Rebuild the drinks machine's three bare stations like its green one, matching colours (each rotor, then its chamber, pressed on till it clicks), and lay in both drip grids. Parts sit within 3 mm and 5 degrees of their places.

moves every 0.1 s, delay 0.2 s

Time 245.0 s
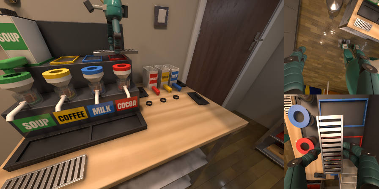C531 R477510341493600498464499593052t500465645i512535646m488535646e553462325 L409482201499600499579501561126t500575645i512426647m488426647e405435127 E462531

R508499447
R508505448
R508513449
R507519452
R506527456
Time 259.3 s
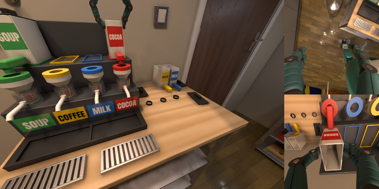C531 R477491345492598520406499466048t500467645i512533647m488533646e554450324 L409482201499600499579501561126t500575645i512426647m488426647e405434127 E462531

Rt500505499i500496499m500496499
Rt500499500i500501500m500501500
Rt500498500i500502500m500502500
Rt500497500i500503500m500503500
Rt500496500i500504500m500504500
Rt500495500i500505500m500505500
Rm500503500
Ri500502500
hold
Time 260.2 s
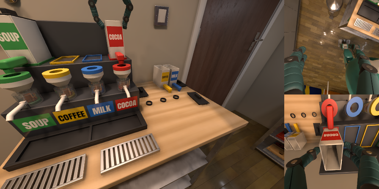C531 R477491345492598520406499466060t500461645i512538647m488538646e554450324 L409482201499600499579501561126t500575645i512426647m488426647e405434127 E462531

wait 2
R500493500
R502485501
R507478502
R514476505499500500500t500504500i500496500m500496500
R528480510t500512500i500488500m500488500
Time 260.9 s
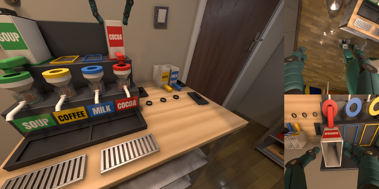C531 R478485346492598520406499466062t500460645i512539647m488539646e554448323 L409482201499600499579501561126t500575645i512426647m488426647e405434127 E462531

R541488514499500499500t500512500i500488500m500488500
R546503516498500499500t500501500i500499500m500499500
R543518516498500499500t500506499i500495499m500495499
R537531515498500498500t500504500i500496500m500496500
R531539513498500498500t500506499i500495499m500495499e529510496
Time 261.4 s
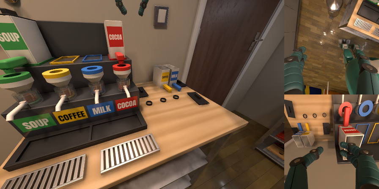C531 R498483352493598517406499466045t500469645i512531647m488530646e570448322 L409482201499600499579501561126t500575645i512426647m488426647e405434127 E462531

R528544513498500499500t500512497i500490498m500490498
R527545513t500502500i500498500m500499500
R526546513499500499500t500507498i500494499m500495499
R526546514t500495502i500503501m500503501
R525546514
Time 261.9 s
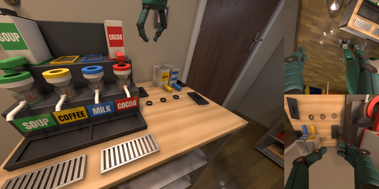C531 R512504359494599515406500466027t500478644i512523646m488522645e582453320 L409482201499600499579501561126t500575645i512426647m488426647e405434127 E462531

R526546513499501500500
R526546514
R525545514500500500500
R525546514e507511498
R525545513
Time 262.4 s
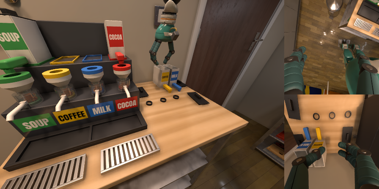C531 R526529366495599513406500467033t500474646i512525646m488525646e590460318 L409482201499600499579501561126t500575645i512426647m488426647e405434127 E462531

R524543513500500500500
R521540512
R516531509
R511519506
R505509503
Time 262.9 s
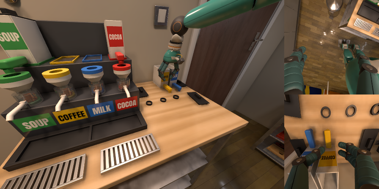C531 R539551373495599513406500467033t500474646i512525646m488525646e593468318 L409482201499600499579501561126t500575645i512426647m488426647e405434127 E462531

hold
hold
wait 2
R500507501
R500514501
R500520501500499500500
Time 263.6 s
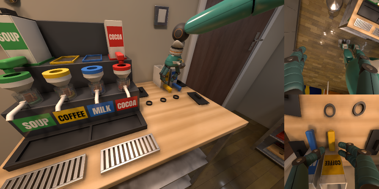C531 R541555374495599513406500467033t500474646i512525646m488525646e593471318 L409482201499600499579501561126t500575645i512426647m488426647e405434127 E462531

R500520502
R500519501
R500514500
R500508499
hold
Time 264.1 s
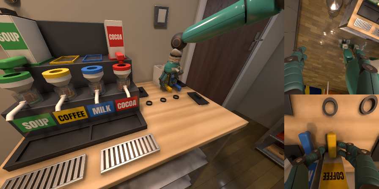C531 R541565374495599513406500466033t500474646i512525646m488525646e590476318 L409482201499600499579501561126t500575645i512426647m488426647e405434127 E462531

hold
Rt500504500i500497500m500497500
Rt500512500i500489500m500489500
Ri500489500
Rt500502499i500499500m500499500
Rt500506497i500496498m500497498
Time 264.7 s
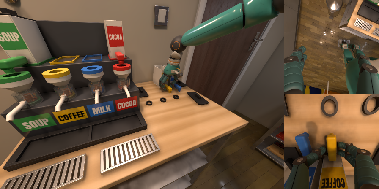C531 R541566374495599513406500466021t500481646i512519647m488519646e590477318 L409482201499600499579501561126t500575645i512426647m488426647e405434127 E462531

Rt500513494i500492496m500492496
Rt500516493i500488496m500488496
hold
Rt500515494i500488496m500488496
hold
hold
